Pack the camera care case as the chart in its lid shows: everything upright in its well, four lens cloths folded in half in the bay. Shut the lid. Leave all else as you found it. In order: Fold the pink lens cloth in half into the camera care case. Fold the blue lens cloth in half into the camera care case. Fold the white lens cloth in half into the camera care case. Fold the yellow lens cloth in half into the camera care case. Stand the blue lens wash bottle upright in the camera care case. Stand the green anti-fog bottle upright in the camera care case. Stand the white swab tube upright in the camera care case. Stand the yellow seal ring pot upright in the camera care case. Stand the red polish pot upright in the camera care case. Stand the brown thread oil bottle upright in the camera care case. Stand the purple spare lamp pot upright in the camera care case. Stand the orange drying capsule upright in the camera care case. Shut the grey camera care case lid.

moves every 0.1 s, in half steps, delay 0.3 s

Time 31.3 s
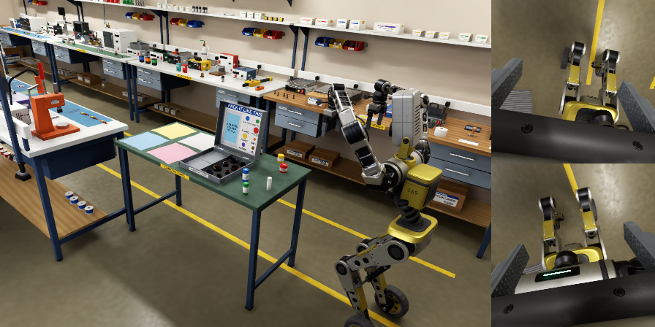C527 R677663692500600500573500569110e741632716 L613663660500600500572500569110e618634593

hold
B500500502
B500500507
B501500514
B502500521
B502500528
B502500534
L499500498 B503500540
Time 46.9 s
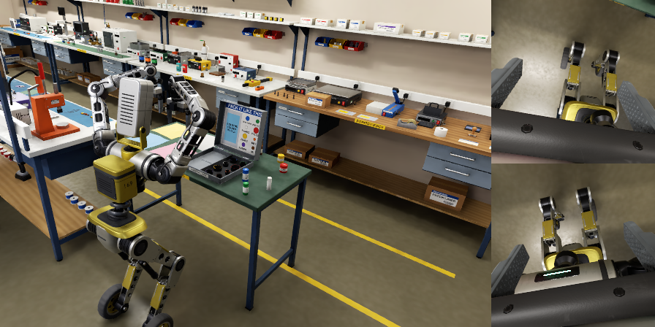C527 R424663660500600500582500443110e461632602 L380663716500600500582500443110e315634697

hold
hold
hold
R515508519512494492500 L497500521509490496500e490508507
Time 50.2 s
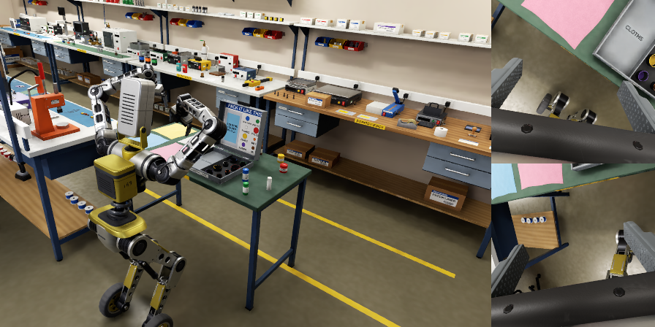C527 R417675686471582549571553453110e473641600 L379662738509594533596500473110e311641706

R433438517470532593500e509510511
R451430527464536595500e509512511
R470426536460538595500e510512513
R493430547453542596500e510512513
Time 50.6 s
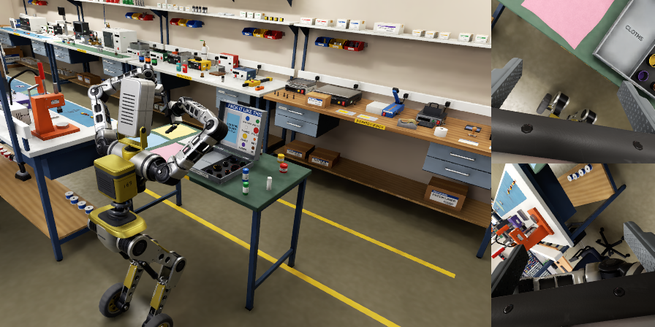C527 R400669687440564548528573438110e474642602 L379662738509594533596500473110e311642706

R515440557450546597500e510514513
R536456565445548597500e510514513
R554474570441550597500
R569498570437552594500
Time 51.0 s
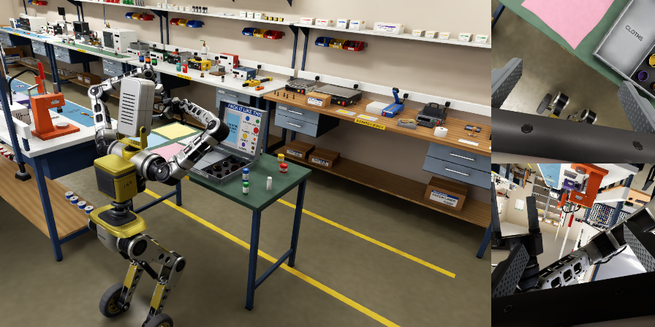C527 R391652695422523558454540421110e476644605 L379662738509594533596500473110e311641706

R580526565436554591500e508516514
R587552557434556587500e511518515
R588580544432558583500e508516514
R584598526434558578500e506512513
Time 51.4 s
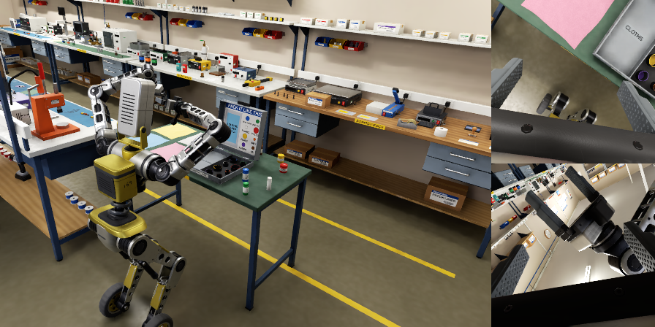C527 R400646708437503577426471440110e477646607 L379662738509594533596500473110e311641706

R576614507433560570500e505510511
R567622487432560564500e505510511
R555626466432558557500e505510511
R542624448433556550500
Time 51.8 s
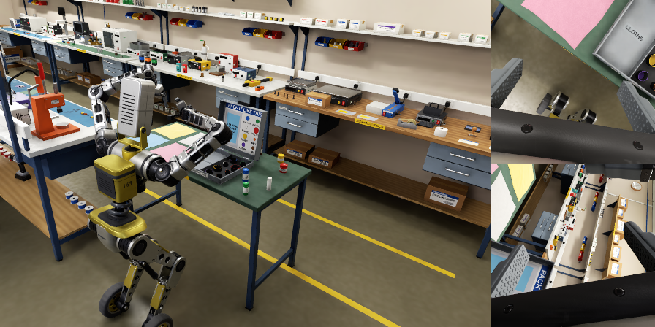C527 R420662719473519594459409507110e479650610 L379662738509594533596500473110e311642706

R531616433436554542500
R520604423437550535500
R512592415441546529500
R507576413445542523500e505512511
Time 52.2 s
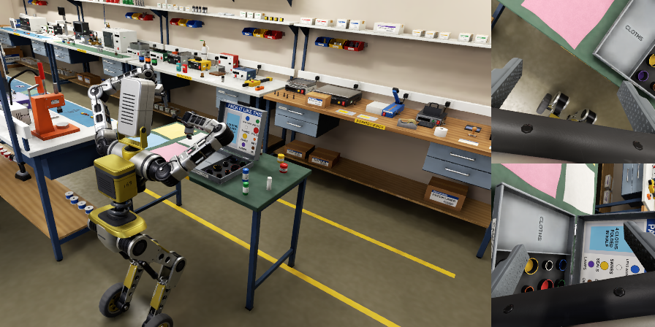C527 R433689713496559581515421559110e480652612 L379662738509594533596500473110e311641706

R502560413447538518500e505512511
R498548418451532513500e502508510
R495536426456526509500e501506508
R494526434463522506500
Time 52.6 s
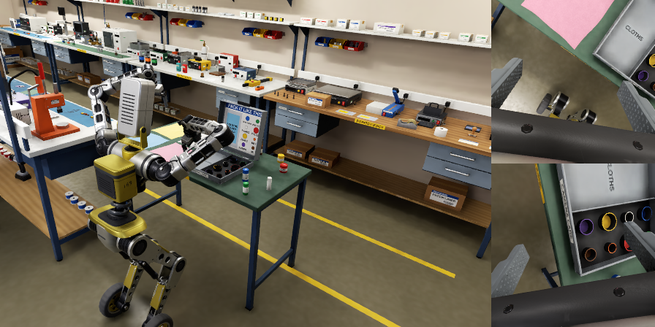C527 R436710695502588547554459573110e481654614 L379662738509594533596500473110e311641706

R494518443469518505500
R495510454476514504500
R498506466481510502500
R499504478487506501500
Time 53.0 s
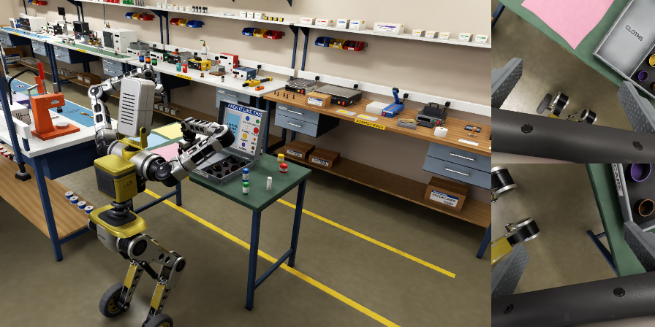C527 R435718678502599515572488568110e482656616 L379662738509594533596500473110e311642706

hold
hold
R500500500
hold
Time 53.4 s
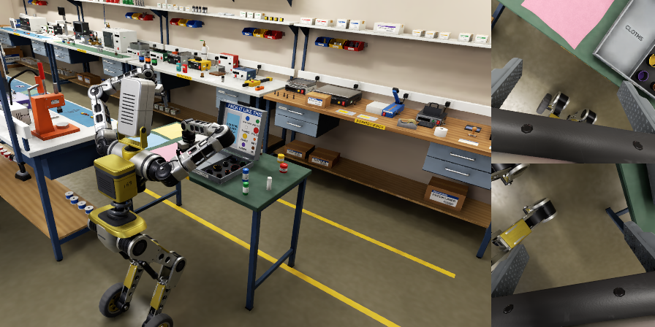C527 R434720670500600501578500563110e482656616 L379662738509594533596500473110e311641706

hold
R500500500500500500494 L512528483496486500494
R500500500500500500487 L525556469490474498487
L530568464488470497500
R500500500500500500494 L527566463488468497494e519510518
L527566463488468499500
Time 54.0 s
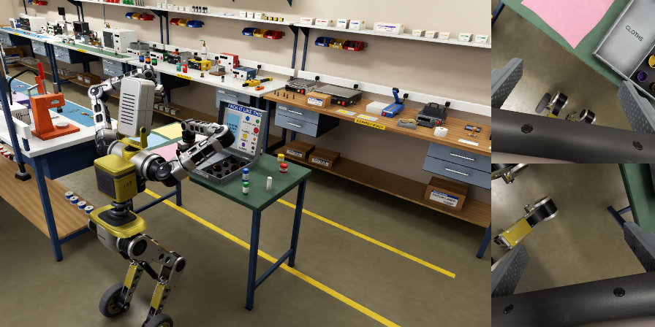C527 R434720670500600500578500563104e482656616 L380664737508594532597499477104e311641706

R500500500500500500494 L530566464488470497494
L531566462488470497500
R500500500500500500494 L529564463488470497494
L529564463488470497500
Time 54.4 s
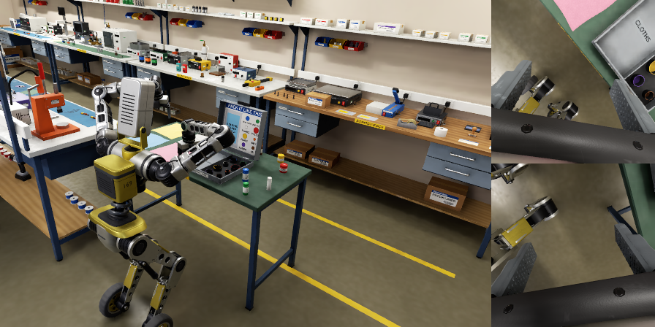C527 R434720670500600500578500563091e482656616 L387679729503597525600497501091e315643709

R501500502500500500493 L530566464488470497493e531498506
L529566463488470497500
R500500500500500500494 L529564463488468497494
L531564462488468497500
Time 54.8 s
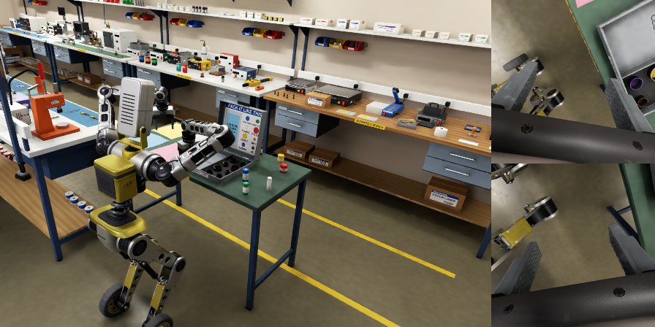C527 R434720670500600500578500563079e482656616 L393693721500599517597496524079e321643711

R500500500500500500494 L532564464489470496494
R500500500 L532564464489470496500e539504504
L528560465488472499500e539504504
L517538479493482499500e526504504
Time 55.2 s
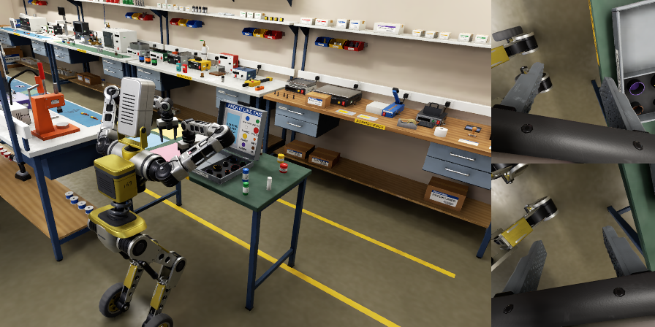C527 R434720670500600500578500563066e482656616 L400708712499600507588498547066e329643713

L506512493
L500500500
hold
hold
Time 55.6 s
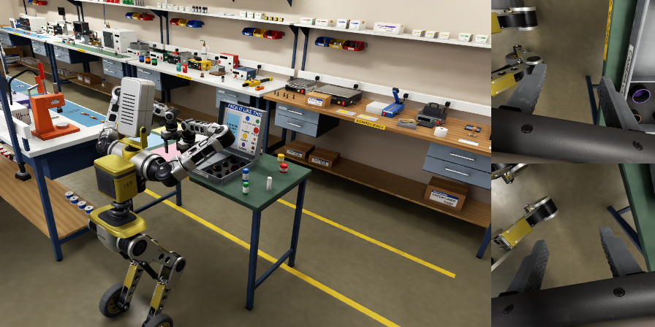C527 R435720670500600500578500563060e482656616 L405720706499600500578500563060e337644714

hold
B500500502
B501500509
B502500519
B503500529
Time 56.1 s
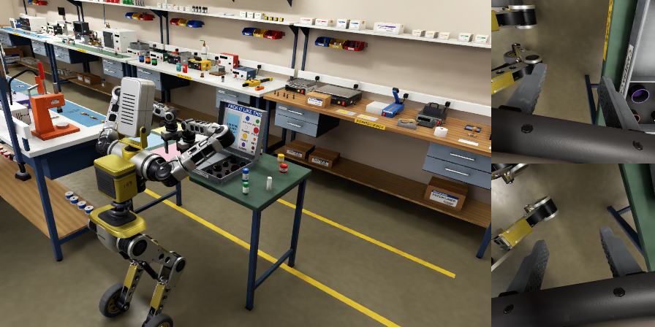C527 R434720670500600500578500563060e482656616 L405720706500600500578500563060e337644714

R498500501 L498500501 B504500538
B505500546
B506500554
B506501561
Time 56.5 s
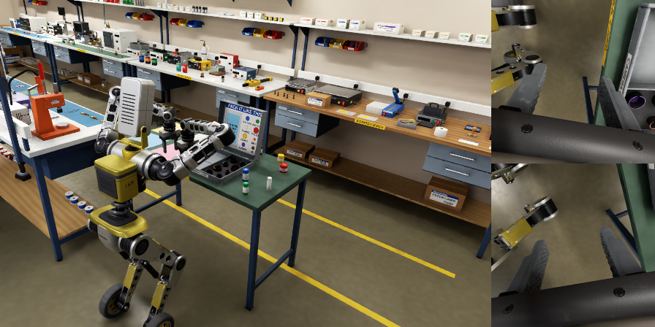C527 R432720674500600500574500567060e482656622 L401720708500600500574500567060e332644712

B507501567
R498500501 B508500572
B508500576
L500500500 B508501579
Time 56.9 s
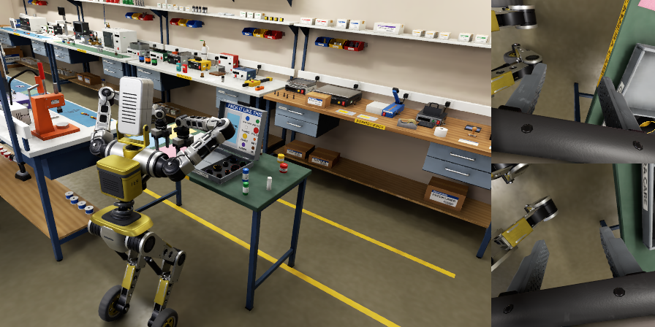C527 R425720683500600500565500576060e481656642 L390720713500600500564500576060e318644707

L497500499 B508501580
B508501581
B508500580
B508500577
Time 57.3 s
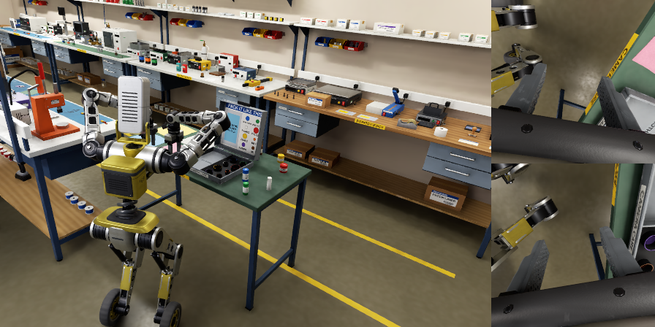C527 R408720698500600500543500590060e474656670 L366720718500600500543500590060e301644696

B508500573
B508501569
B507501564
B506500557
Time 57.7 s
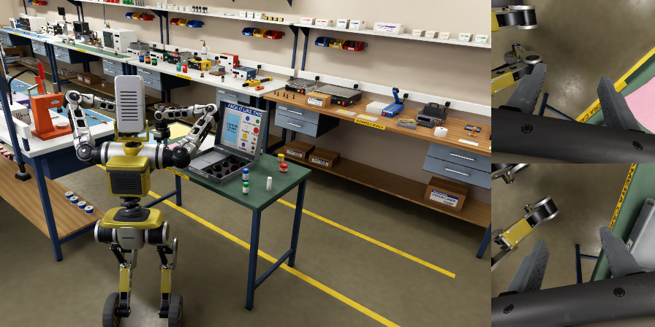C527 R389720708500600500520500598060e460656696 L344720717500600500520500598060e285644680

B505500549
L503500501 B504500541
B503500532
B503500523
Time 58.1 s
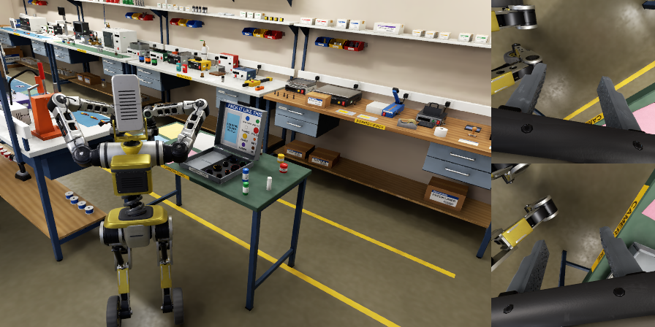C527 R372720712500600500501500600060e444656715 L326720713500600500501500600060e276644665

R503500501 B502500513
R503500501 L501500502 B502500505
B509500500
B522500499
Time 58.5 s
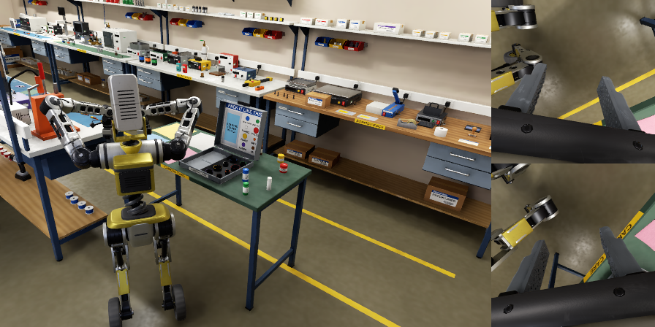C527 R363720713500600500491500600060e434656723 L317720709500600500490500600060e273644656

B535500500
B546500500
B554500500
B560500500
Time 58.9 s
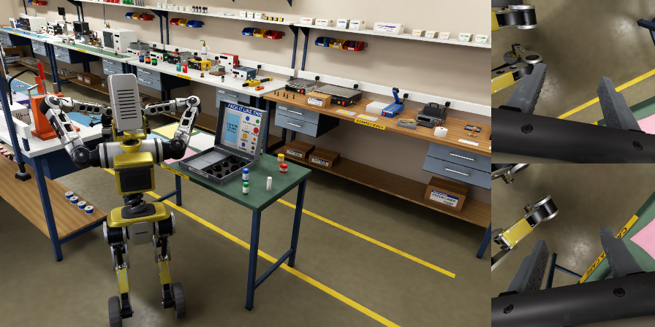C527 R362719715500600500490500599060e433656728 L316719711500600500490500599060e271644660

B563500500
L500500500 B563500500
B560500500
B555500500
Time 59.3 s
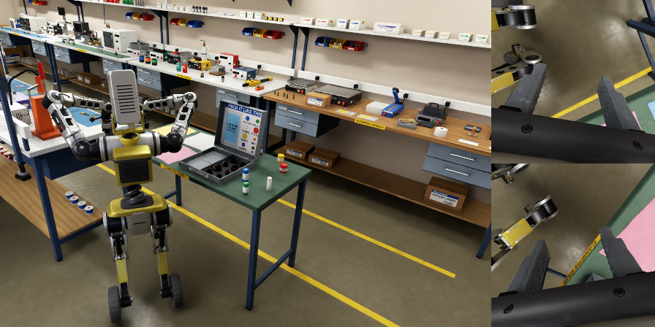C527 R354720739500600500490500599060e425656749 L308720734500600500490500599060e263644681

B547500500
B537500500
B526500500
B513500500
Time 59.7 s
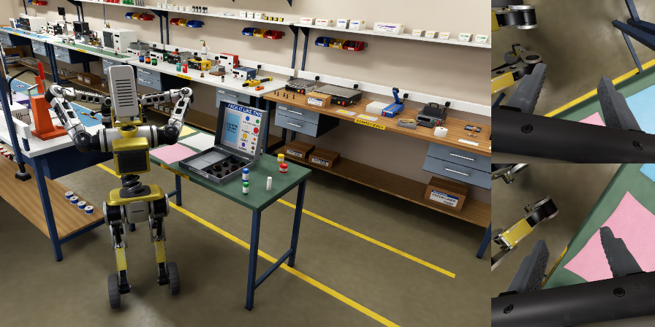C527 R344720764500600500490500599060e415656774 L298720759500600500490500599060e254644706

B504500497
B501500489
B503500478
B506500467
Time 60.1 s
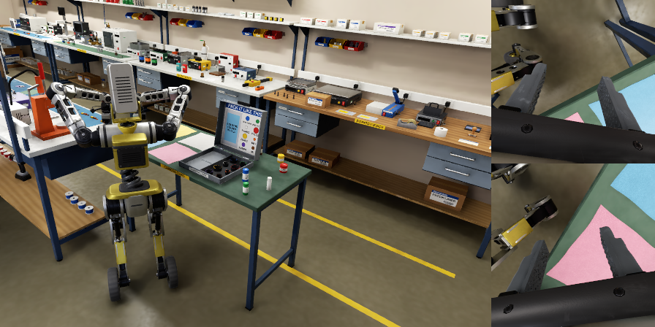C527 R340720775500600500490500599060e411656785 L294720771500600500490500599060e250644717

L501500502 B509500457
B511500448
R503500501 L503500501 B512499440
B513499434
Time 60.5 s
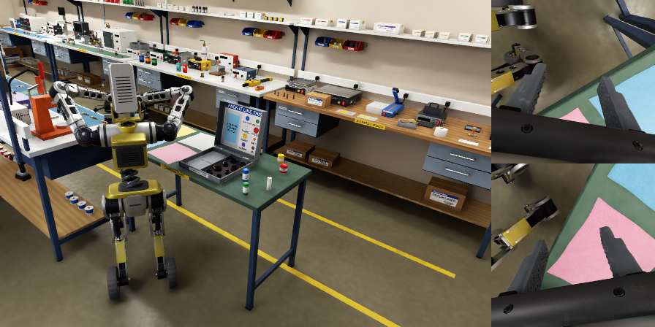C527 R344720776500600500494500600060e416656782 L297720773500600500494500600060e251644724

B514499428
B514499424
B514499422
L500500500500502500500 B515499422
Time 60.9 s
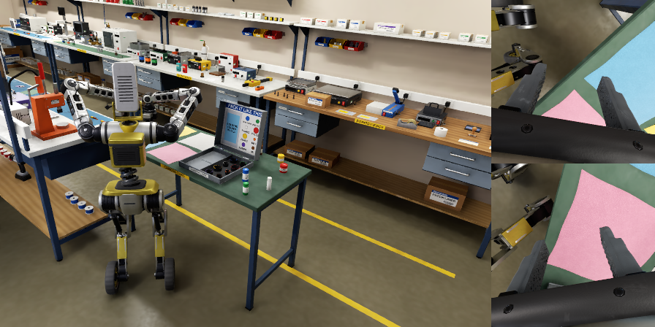C527 R357720780500600500511500599060e430656774 L311720786500600500511500599060e257644746

L500500500 B515499423
B514499425
B513499429
B512499435
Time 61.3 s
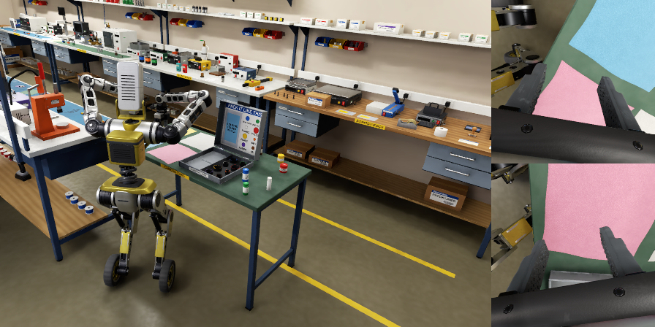C527 R375720782500600500534500594060e446656759 L332720798500600500534500594060e271644773

B511500442
B509500450
B508500459
B506500469
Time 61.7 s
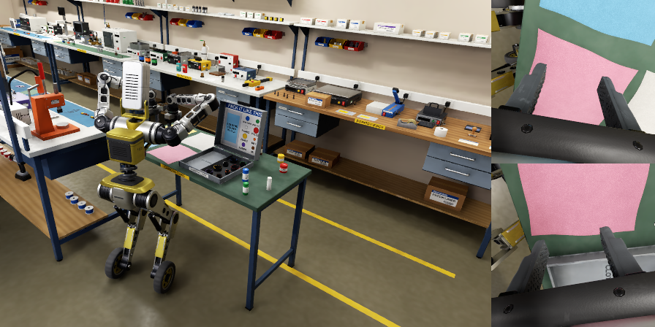C527 R395720780500600500556500583060e456656742 L357720806500600500556500583060e289644793

R498500501 L498500501 B504500480
B502500491
L498500501500498500500
L498500501
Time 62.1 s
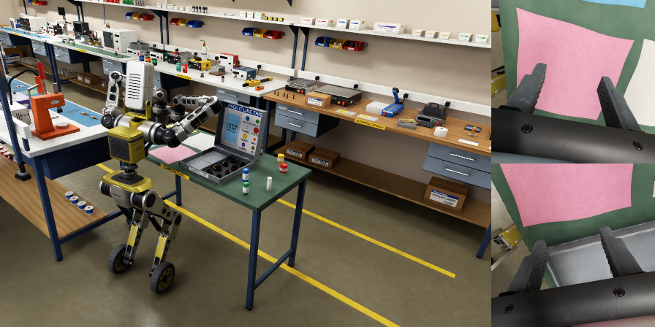C527 R404720777500600500565500576060e461656732 L369720807500600500566500575060e301644804

hold
hold
hold
R498540501500500500497 L498540501500500500497
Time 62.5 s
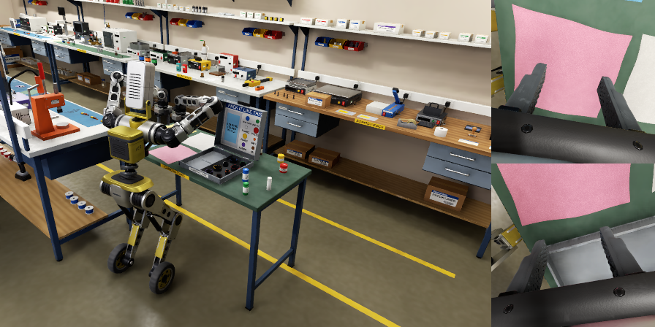C527 R406720777500600500567500574060e461656731 L372720808500600500567500574060e303644805

R496578500500502500496 L498578501500502500496
R496594502 L499594503
R496592502e499530531 L496592502e527526521
R496592500e496530530 L496592500e531526519
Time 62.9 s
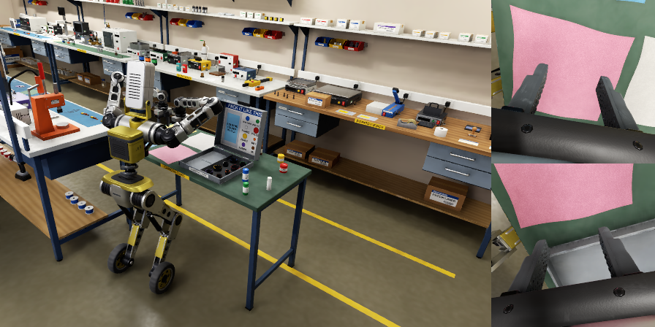C527 R406726776500600500567500574056e462657732 L371725808500600500567500574056e303645806

R496590500500502500496e497536532 L498590501499502498496e528538527
R496584500e497538532 L498584501e521548532
R497572499e495534527 L498574501e512554532
R500552500e497524517 L498552501e504546524
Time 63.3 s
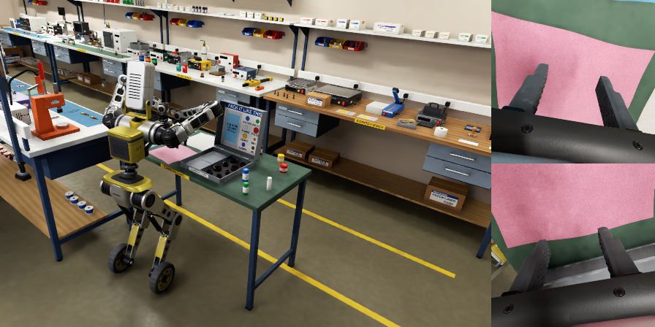C527 R405746777500600500568500573052e462665739 L371746808499600500568500574052e309651811

R500532500 L501530502e500530515
R500518500 L500518500e499522512
R500512500 L500514500e498520510
R500510500 L500510500e498514505
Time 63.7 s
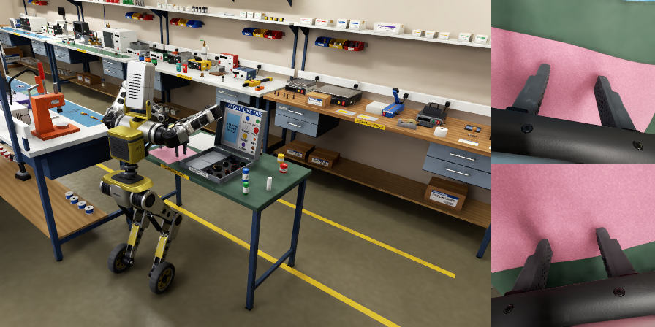C527 R404760777500600500568500573052e461672744 L371760808500600499568501573052e313662817

R500508500 L500508500
hold
hold
R500506500500500500494 L500508500500502500494
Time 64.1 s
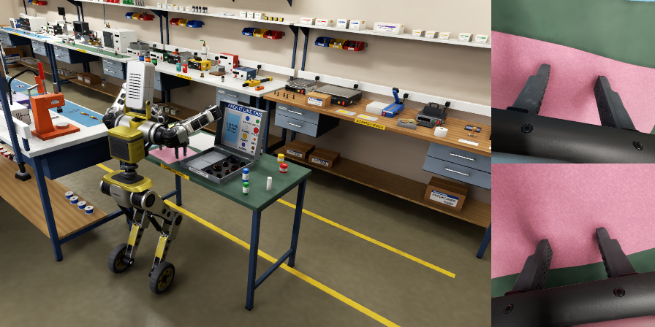C527 R404762777500600500568500573052e460673746 L371762808500600500568500573052e312666819

hold
hold
hold
R501506502500500500493 L501508502500500500493
hold
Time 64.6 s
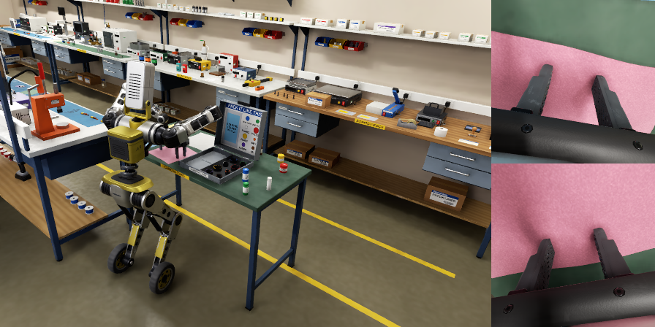C527 R404762776500600500568500573047e460674746 L371762808500600500569500573047e312666819

hold
hold
R503506501500500500494 L500508500500500500493
hold
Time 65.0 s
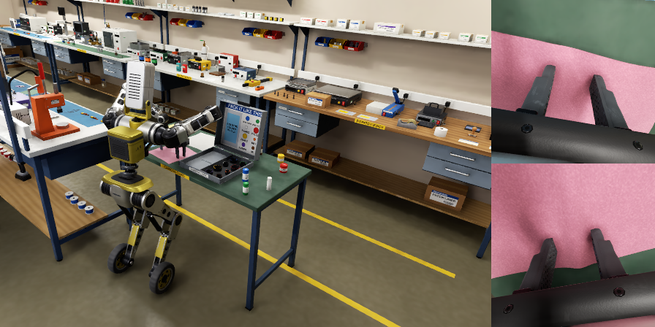C527 R404762776500600500568500573041e460674746 L371762808500600500569500573041e312666819

hold
hold
R503506501500500500493 L498508501498500501494
hold
hold
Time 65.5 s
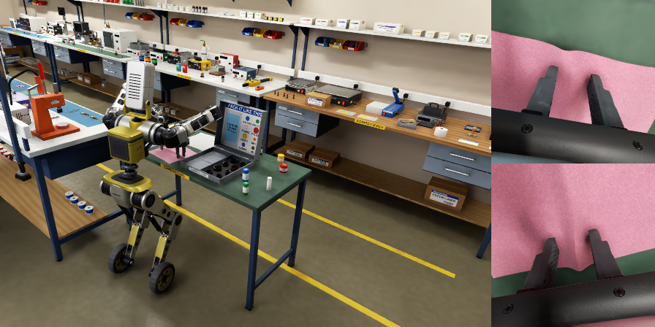C527 R404762776500600500568500573035e460674746 L371762808500600501569500573035e313666819

hold
R503506501500500500493 L498508501500500500493
hold
hold
hold
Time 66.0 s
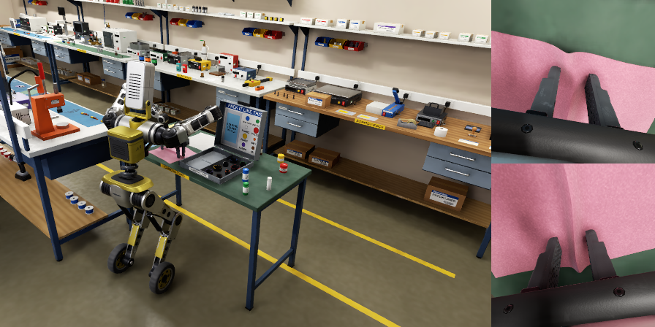C527 R404762776500600500568500573029e460674746 L371762808500600500569500573030e312666819

R503504501500500500494 L498508501498500501493
hold
L499508503500500500500
hold
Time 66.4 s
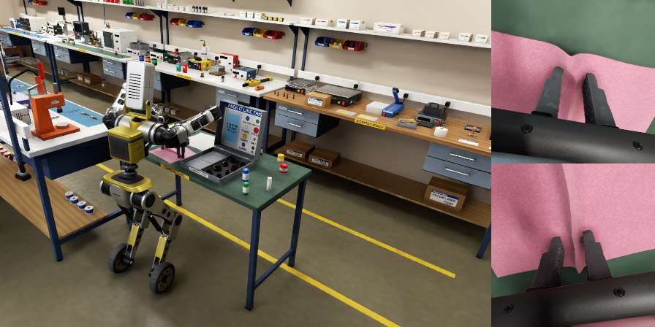C527 R404762777500600500568500573018e460674746 L371762808500600500569500573018e312666819

R501504502500500500493 L498506501500500500493
hold
hold
hold
R500504500500500500496 L498506501498500501496
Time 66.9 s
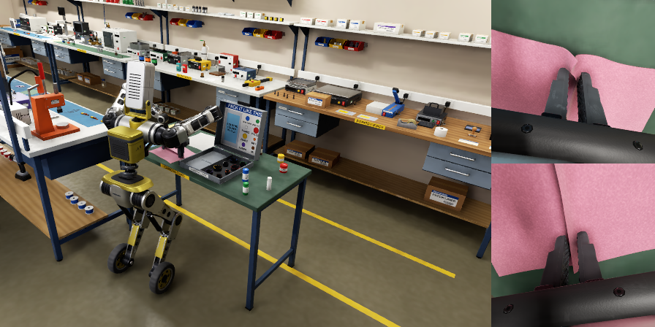C527 R404762777500600500568500573011e460674745 L371762808500600500569500573012e312666819

hold
L498506501500500500500
hold
R500504500500500500495
hold
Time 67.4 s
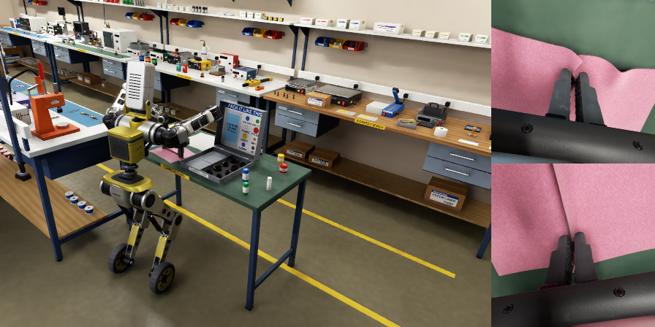C527 R404762777500600500569500573005e460674746 L371762808500600500569500573008e312666819

hold
hold
hold
hold
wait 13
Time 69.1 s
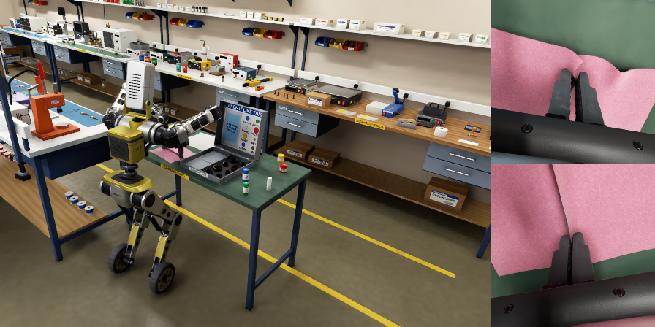C527 R404762777500600500569500573002e460674746 L371762808500600500569500573008e312666819

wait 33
R500494500 L498496501
R500482500 L498484501
R502472499 L500474500500500500495
R501468497 L500468500
R499458498 L500458500
R500446500 L498446501
R500440500 L500440500
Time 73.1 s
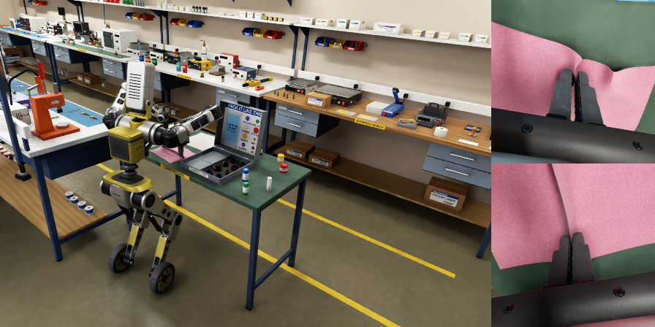C527 R404760777500600500569500573002e461672744 L371760808500600500569500573006e311665819

R500440500e498468481 L500440500
R502442499e496468482 L501440502
R502440499 L500440500
R500440500 L500442500
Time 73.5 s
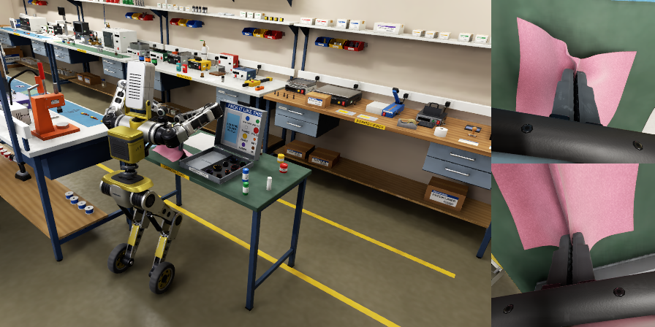C527 R404749777500600500568500573002e462667740 L371749808501600500569500573003e306660817

R500442500 L500440500
R500442500 L498440501e489476481
R500444500 L500444500
R502464499 L500466500
